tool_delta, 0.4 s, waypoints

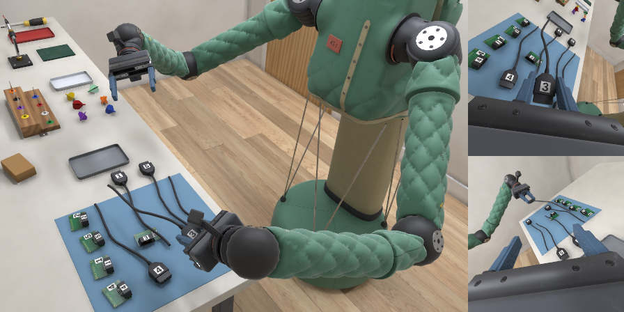R -248 559 992, 22 31 -93, -97 21 -16, 93. L -67 654 586, -57 51 65, 63 -24 74, 35. Camera 769, 2 61 79, 100 -4 0

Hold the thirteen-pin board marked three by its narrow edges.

R491506613508482486492 L514491482505518464490
